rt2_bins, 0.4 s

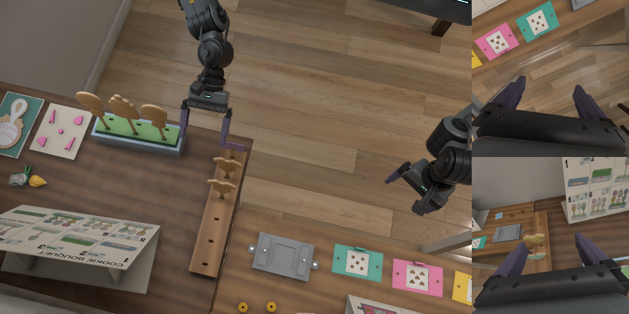R 400 -370 247, 78 11 -62, 13 -99 0, 94. L 361 156 222, 3 -10 -99, -47 -88 7, 94. Base. Camera 767 -154 1194, -34 -12 -93, -34 94 1

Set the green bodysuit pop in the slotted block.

0 105 168 78 130 124 126 0 128 128 128 128 128 128 0 128 128 128
